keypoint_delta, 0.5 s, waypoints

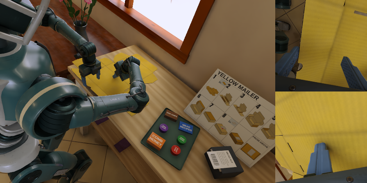R -4 757 834, -42 84 33, 57 53 -63, 0. L -131 730 742, 7 100 0, 69 -5 72, 82. Base. Camera 773, 13 71 69, 98 -18 0

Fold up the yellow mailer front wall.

R498516499500502495500501495 L500482537527489462551493486 B500500500
